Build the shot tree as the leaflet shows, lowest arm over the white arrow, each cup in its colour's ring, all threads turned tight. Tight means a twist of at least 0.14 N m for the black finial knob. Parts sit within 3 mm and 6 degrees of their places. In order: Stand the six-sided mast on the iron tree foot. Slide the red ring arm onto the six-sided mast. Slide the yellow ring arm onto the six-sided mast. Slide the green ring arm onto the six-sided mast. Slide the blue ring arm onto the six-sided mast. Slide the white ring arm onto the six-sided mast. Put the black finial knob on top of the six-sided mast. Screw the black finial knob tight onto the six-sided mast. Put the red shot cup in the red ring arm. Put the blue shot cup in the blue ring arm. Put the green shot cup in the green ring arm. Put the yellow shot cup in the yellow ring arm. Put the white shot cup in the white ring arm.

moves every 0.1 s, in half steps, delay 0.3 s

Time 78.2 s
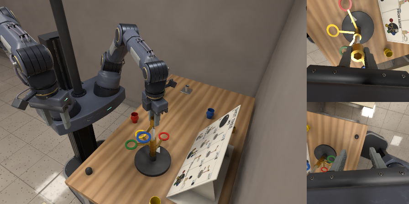C538 R428614369500600500402500520054e375551427 L506638400500600500555500417027e475574472

L496520508498500498500
L498524504498500498500
L500528502
L500528502
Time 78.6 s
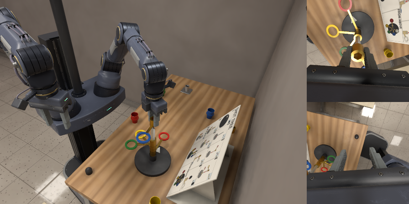C538 R428614369500600500402500520054e375552427 L506640401501600499555498417027e475573474

L500540502
L502554502500500502500
L502564502
L502564500500500502500
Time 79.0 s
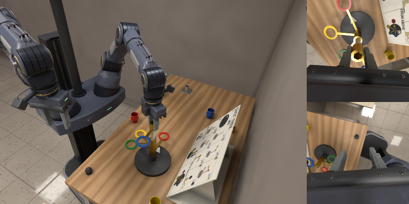C538 R428614369500600500402500520054e375552427 L506647401502600498555497417027e476574473

L502544500
L500526502
L500508502500500500500
hold
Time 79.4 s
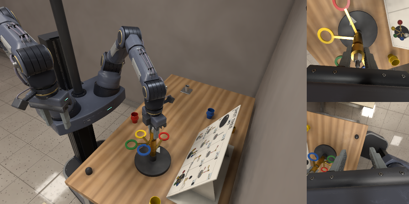C538 R428615369500600500402500520054e375552427 L506660400500600499555499417027e478577470

hold
L500500504
L500500504500500500527
hold
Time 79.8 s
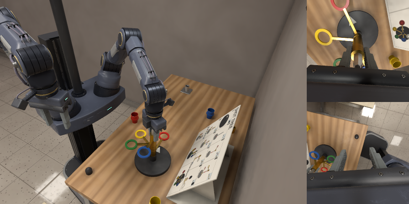C538 R428615369500600500402500520054e375552427 L506661400500600499555499417027e478578470

hold
hold
hold
hold
L498496502
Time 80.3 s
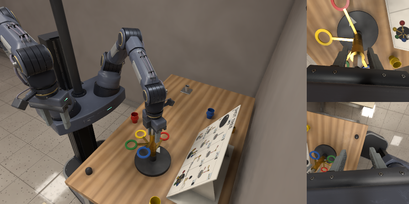C538 R428615369500600500402500520054e375552427 L506661400500600499555499417054e478578470

L498486502
L500474504
L510462508502502500500
L522454513502504498500
L549462525504506494500
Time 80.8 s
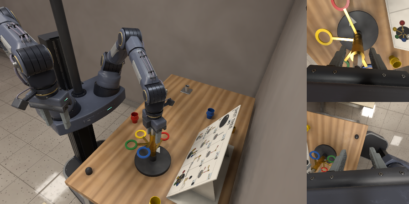C538 R428615369500600500402500520054e375552427 L506659400500600499555499417054e478577471

L573472538506510490500
L593488547508514488500
L604494551508516486500
L610498561508516486500
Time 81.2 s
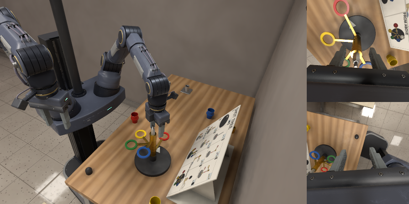C538 R428614369500600500402500520054e375552427 L513652404503600501552499415054e480576473

L604498565508516484500
L598498571506516484500
L594498577506516484500
L594498579506516484500
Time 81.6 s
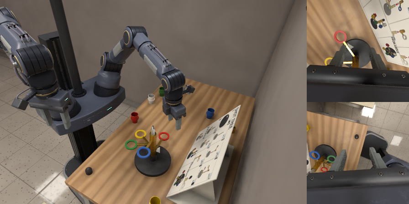C538 R428614369500600500402500520054e375552427 L537651416515599506541500409054e486577477

L592498579506516484500
L592496579506514484500
L592496579506514484500
L592496575504516484500
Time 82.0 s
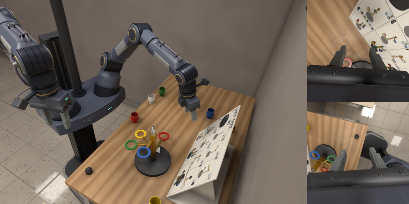C538 R428614369500600500402500520054e375552427 L554651430525597508531499405054e490575485

L592498575504516484500
L594498577501516482500
L592504571501516482500
L586518552501516482500
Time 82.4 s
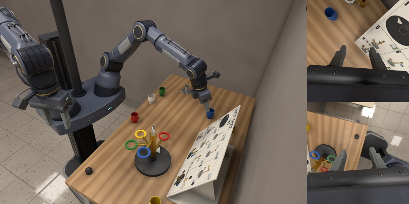C538 R428614369500600500402500520054e375552427 L574650446536593507521500402054e495575492

L579536530501516482500
L574560504501516482500
L570578484501516482500
L565588472500516484500
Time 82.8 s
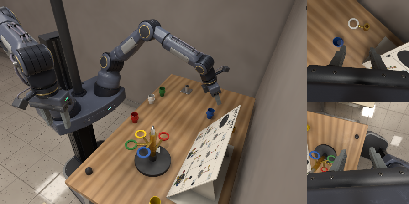C538 R428614370500600500402500520054e375552427 L592653459548587504509499400054e502579497

L565590470498516484500
L561586468497516482500
L555580470498514484500
L541560477498510488500
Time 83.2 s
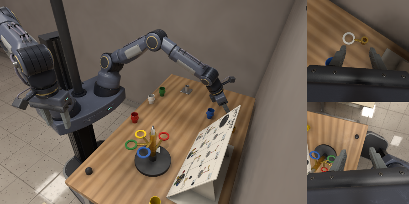C538 R428614369500600500402500520054e375552427 L607669456558581499498500400054e511594492

L528544485498508492500
L514520490
hold
L498498498500500498500
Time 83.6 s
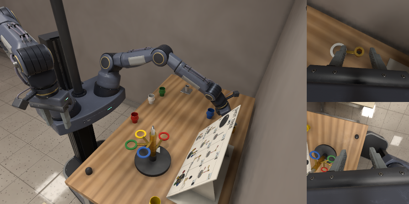C538 R428614369500600500402500520054e374552427 L618684452565575493489500401054e516609489

hold
hold
hold
hold
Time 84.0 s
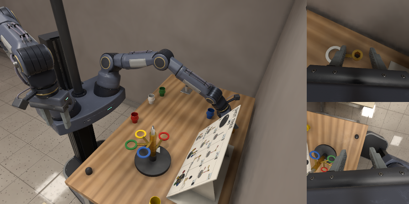C538 R428614370500600500402500520054e374552427 L620686451566574492488500401054e517611489

L496498500
L496498498
hold
hold
hold
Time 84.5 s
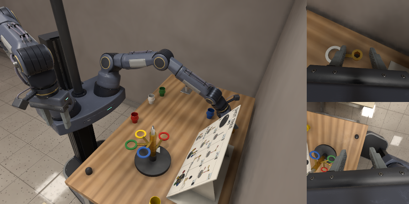C538 R428614370500600500402500520054e375552427 L619686450566574492488500401054e517611488

L500512502
L502526502
L502542504500498500500
L500546504
L498540502
